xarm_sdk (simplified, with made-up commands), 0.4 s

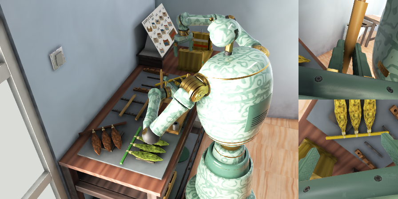R 505 -68 281, -1 0 -100, 6 100 0, 110. L 316 61 171, -23 -97 0, -97 23 0, 16. Base. Camera -717 1042 1156, 66 -45 -60, -59 -81 -5
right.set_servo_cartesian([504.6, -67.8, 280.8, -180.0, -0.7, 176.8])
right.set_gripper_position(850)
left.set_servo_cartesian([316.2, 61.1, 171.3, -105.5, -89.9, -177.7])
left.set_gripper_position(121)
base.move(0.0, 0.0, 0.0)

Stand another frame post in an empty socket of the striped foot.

right.set_servo_cartesian([504.6, -67.8, 281.2, -180.0, -0.6, 176.8])
left.set_servo_cartesian([315.9, 60.3, 170.6, -147.8, -89.9, -135.1])
left.set_gripper_position(276)
base.move(0.2, -0.1, 0.0)
